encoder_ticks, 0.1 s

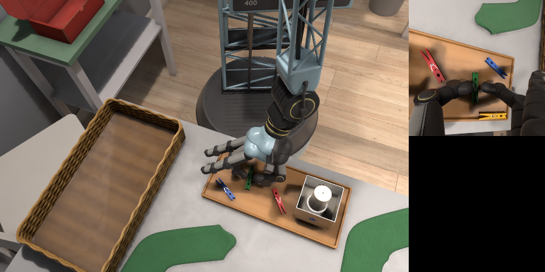R joints -1 39 2 127 -103 22 -155, 645 -71 28, 31 -33 -89, -26 -93 26, 14, tips 0 -20 158, 30 118 162, 0 18 160, -30 124 158. Torso joints 513. Camera 1000 -106 889, -49 -9 -87, -3 100 -9
2040,2494,2070,3497,872,2298,286,14,0,-20,158,30,118,162,0,18,160,-30,124,158,513

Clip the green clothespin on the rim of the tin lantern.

2082,2481,2111,3537,720,2326,431,15,0,-20,158,30,123,158,0,17,160,-30,125,157,512
